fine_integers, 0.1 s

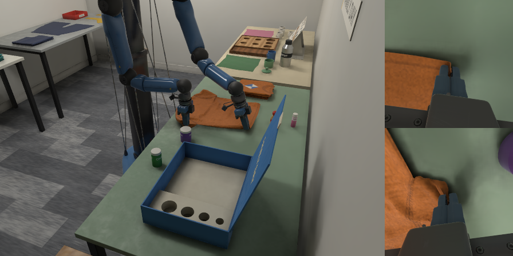R 402 -49 37, -2 5 -100, 34 -94 -5, 4. L 649 161 28, 32 12 -94, 36 -93 0, 5. Base. Camera 1386 -949 881, -60 58 -55, 70 72 -1
40156,-4877,3683,-30416,-5388,133,371,64939,16126,2792,-29839,-5491,-5207,461,0,0,0

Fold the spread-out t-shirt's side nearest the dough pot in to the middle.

39806,-4101,5691,-30006,-5583,294,579,64760,16540,3925,-29955,-5629,-5328,653,-10,-13,-6
